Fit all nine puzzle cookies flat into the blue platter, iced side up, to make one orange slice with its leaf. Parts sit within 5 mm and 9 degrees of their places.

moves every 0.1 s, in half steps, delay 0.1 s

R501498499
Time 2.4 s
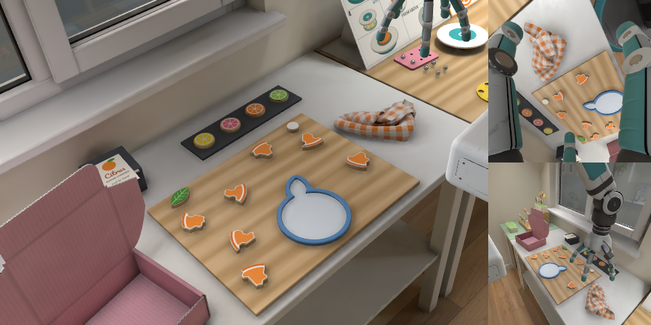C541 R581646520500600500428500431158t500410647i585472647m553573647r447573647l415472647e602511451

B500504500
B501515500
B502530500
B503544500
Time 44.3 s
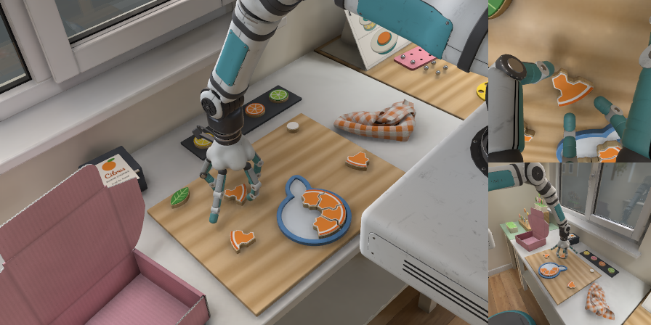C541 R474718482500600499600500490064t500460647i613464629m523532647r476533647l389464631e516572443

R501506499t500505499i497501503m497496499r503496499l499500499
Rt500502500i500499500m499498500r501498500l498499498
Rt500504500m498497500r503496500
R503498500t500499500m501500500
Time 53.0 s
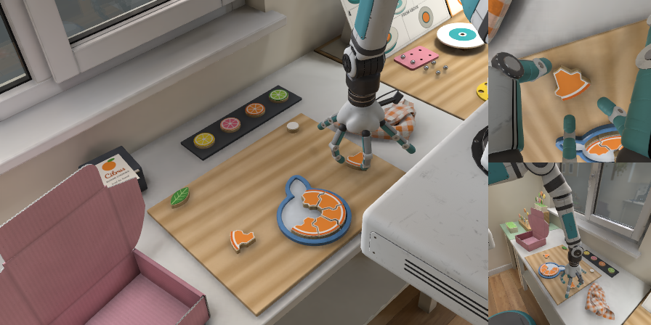C541 R548715502500600500450500414076t500454647i613464629m527538647r473537647l387463629e558560464

R501522499t500511500m493491500r507491500
R500514497t500502500m499499500r501499500
R501504499t500506498i498500501m497496499r503496499l503501502
R501500499t500503500i500499500m499498500r501498500l499500500
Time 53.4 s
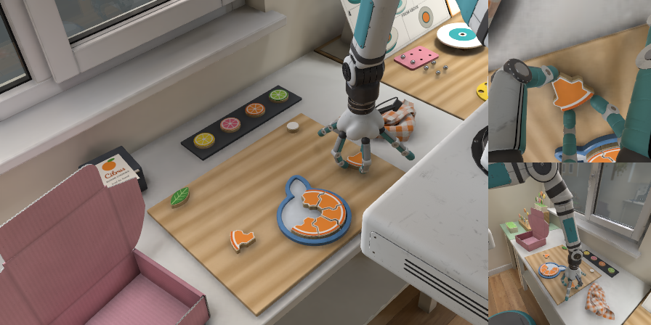C541 R548719503500600500450500414058t500463647i613464629m522530647r478530647l387463629e558563465

Rt500504500m497496500r503496500
Rt500499500i501500499m501500500r500501500
Rt500502499i499501501m499498499r502498499l501500501
R501494499t500506497i496502504m497496498r503496498l505501505
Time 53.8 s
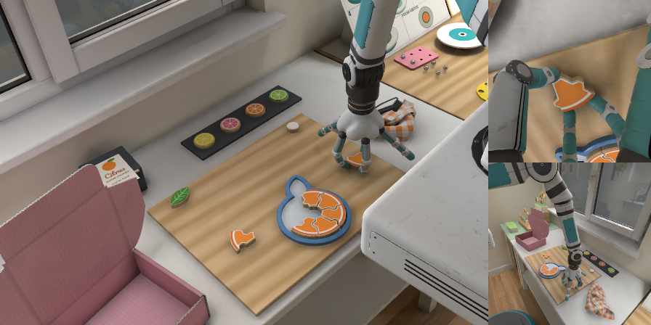C541 R548720503500600500450500414055t500465647i612463629m521529647r479529647l387463629e558563465

R501486499t500508497i494502505m495494498r504494498l506502505
R501474499i494502505l506502505
R498466496t500507498i494502505r504494498l506502505
R490468488500506500500i494502505l506502505
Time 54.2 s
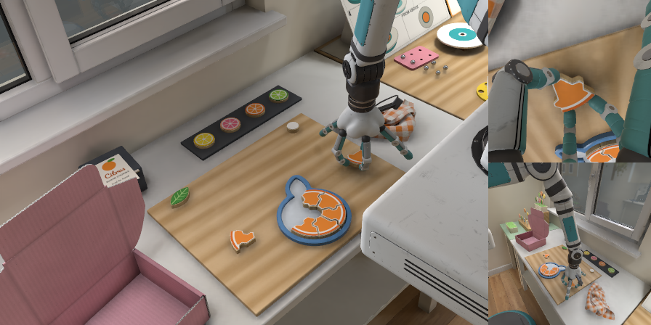C541 R548716503500600500450500414052t500467646i606466635m520528646r480528646l393465634e558559463

R478476474500514500500i494502505l506502505
R456484453500526500500i494502504l506502504
R436488431500538500500l505502503
R418490412500546500500
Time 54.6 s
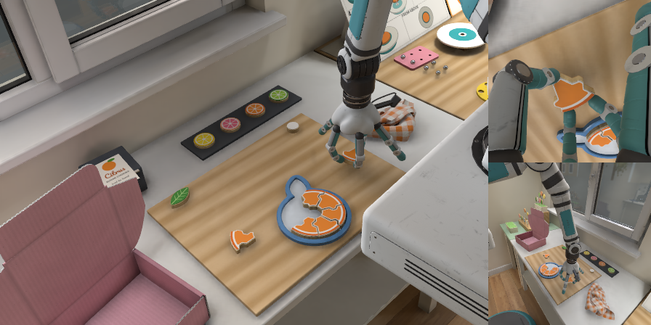C541 R541712495500600500438500422051t500467646i600468640m520528646r480528646l400468640e551553459

R406492401500550500500i496501502l505502503
R403496395499552501500i495502503l506502503
R406498398499552501500
R415500409500546500500t500507497i495501502l504501502
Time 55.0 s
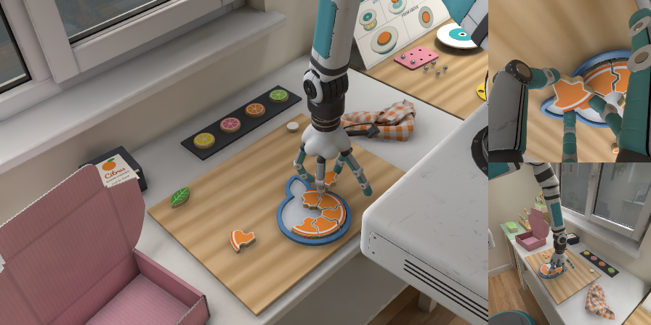C541 R521711474500600500413500450051t500467646i595469642m520528646r480528646l406470643e534550448

R428504422500538500500l504501502
R450508445499528501500i497501501
R471512467499518501500i497501501r503494498
R488508486
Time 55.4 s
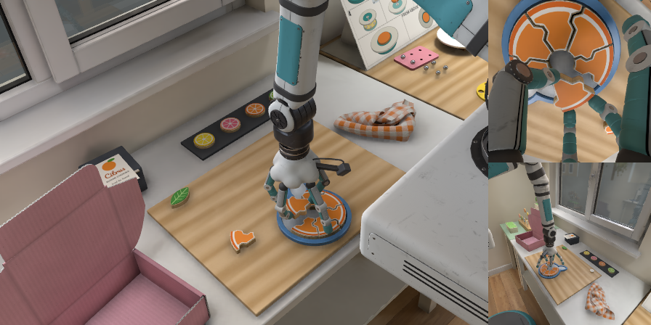C541 R507712459501600500404501473051t500467646i591470644m520528646r480528646l410471645e524551440

R498502496
hold
hold
hold
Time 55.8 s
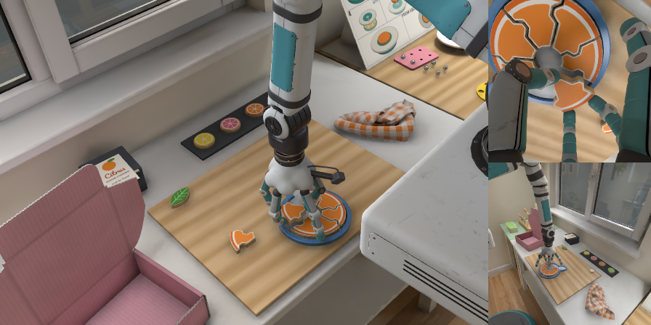C541 R505713458500600500403500475051t500467646i589471645m520528646r480528646l411471645e523552440

hold
R504498501
hold
hold
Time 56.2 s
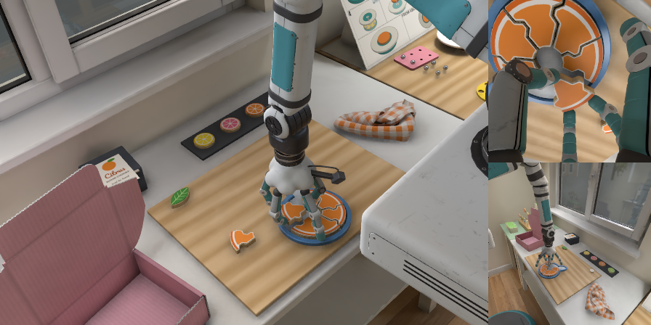C541 R506713458500600500403500475051t500467646i589471645m520528646r480528646l411471645e524552440

hold
R503502500t500506498m497495498r503496499
R503506500t500505499m498496499r502497499
R503510500t500504499i501500500l499500499
R503514500i503499499m499497499l498499499
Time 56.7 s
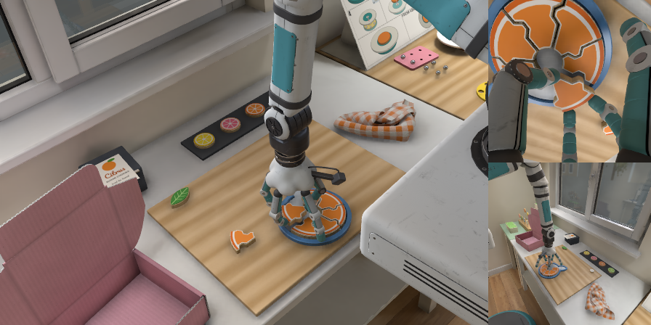C541 R506714458500600500403500475052t500467646i589471645m520528646r480528646l411471645e523553441

R503514500t500503499i504499498r501498499l496499498
R503510500i504499498l495498498
R503504500i504499498m499498499l495498497
Ri504499498
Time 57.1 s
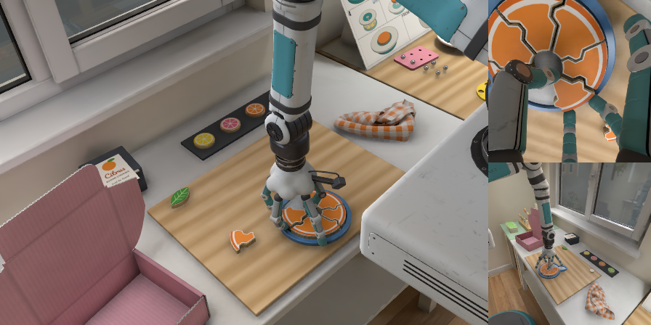C541 R506717458500600500403500475052t500467646i594470643m520528646r479528646l406469643e523555441

Ri504499498r501498500l497499498
Ri503499498l497499498
Rt500502499m499498499l498500499
R501500499t500501500i499500500m500499500r500499500l501500500
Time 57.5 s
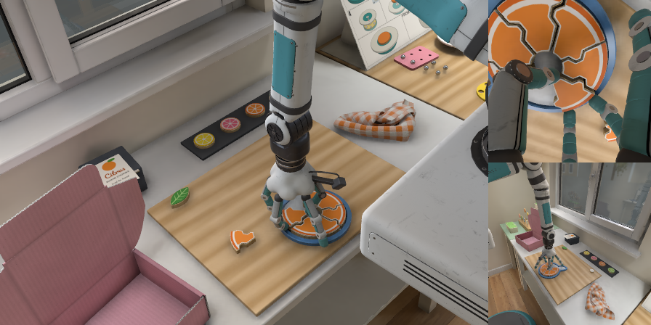C541 R506717458500600500403500475053t500467646i597469641m520528646r479528647l403468641e523555441

R501502499500498500500t500499500i498501501m500501500r500500499l502501501
Rm501501500r500501499l502500501
Rt500499500m501501500r499501500
Rt500499500m501501500r499501500
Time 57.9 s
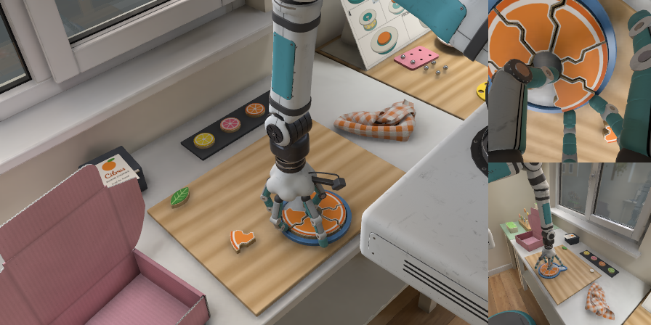C541 R506717458500600500403500474055t500465646i596469641m521529646r479529646l405469642e522556441

Rt500497500m502503500r498503500
R503494500t500493500i506498497m504505500r496506500l494498497
R503490500t500490500i509497494m506508500r494508500l490497493
R503480500t500490500i511496493m505507500r495507500l488497492
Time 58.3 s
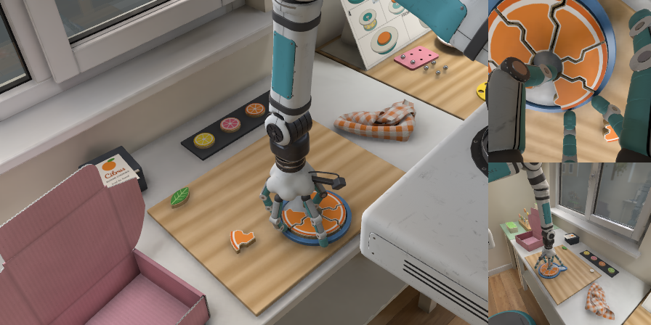C541 R506717458500600500403500474067t500459646i600468639m525534646r475534646l400467639e523555441

R499474499i510496492l489497491
R486474495i509497493l492498493
R471480487l495498495
R441486478500502500500
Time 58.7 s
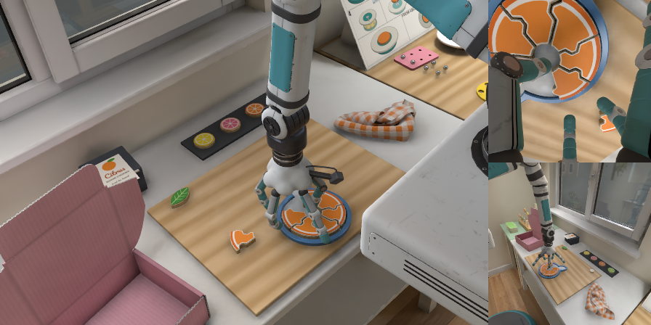C541 R504712457500600500403500474079t500452646i611464631m528538646r472538646l390464631e523551439

R414492469i501499499
R401498462500504500500l499500500
R407502462499506501500
R433510472499506501500
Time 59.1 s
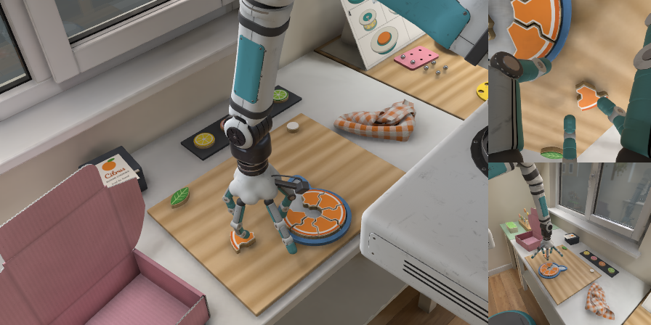C541 R483711449501600500403501477079t500452646i612463630m528538646r472538646l387463629e513553429

R460514484
R481508493
hold
hold
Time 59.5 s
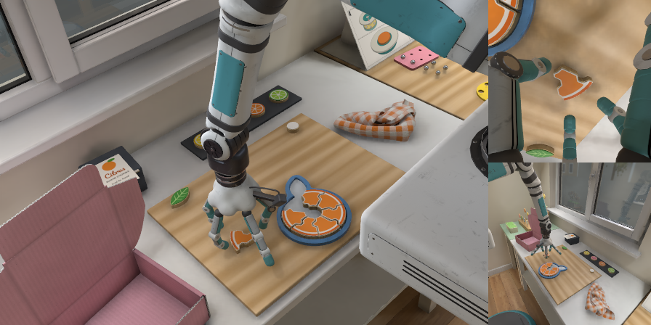C541 R477714447500600500402500479079t500452646i612463630m528538646r472538646l388464630e510557427

Rl500500499
R503500500t500502500m499499500r501499500
R503510500t500505500m497496500r503496500
R503522500t500508500m495493500r505493500
R504526501t500510500m494491500r506491500
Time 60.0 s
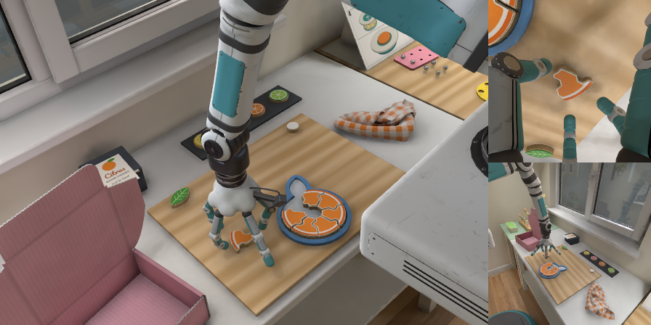C541 R477715447500600500402500479074t500455647i612463630m526536646r474537646l391465633e509559427

R504522501t500511500m493491500r507491500
R503514500t500503500m499498500r501498500
Rt500506498i498501502m497496499r503496499l498499498
R503500500t500501500i500500499m499498500r501499500l496499496
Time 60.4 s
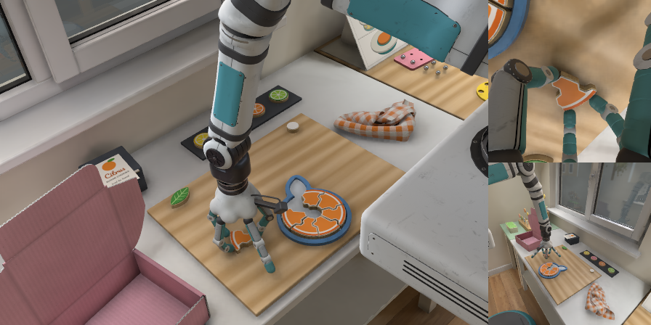C541 R477720447500600499402500479055t500464647i612463630m521529647r479529646l391465633e508562428

Rm499499500r500499500
Rt500503499i500501500m498497499r502498499l497499497
Rt500507497i496502504m496495498r503495498l500499500
R501492499t500508497m496494498r504494498l503501503
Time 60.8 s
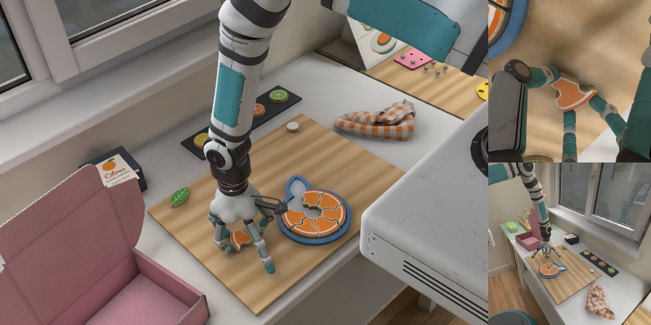C541 R477720447500600500402500479053t500466646i612464630m520528646r480528646l392465633e508562428

R501486499t500508497i494502505l505502504
R503474500i494502505m496494498l506502505
R504466501500502500500i494502505
R513468507500508500500i494502504l505501503
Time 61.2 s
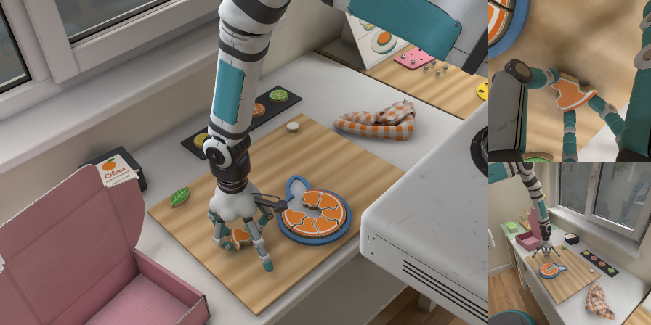C541 R477716447500600500402500479051t500467646i605466636m519527646r480527646l397467638e510558427

R524476515500518500500i494502504l503501502
R545482531500534500500i493502504
R566486543500550500500i493502504m497494498l504501502
R584490554500564500500i493502504
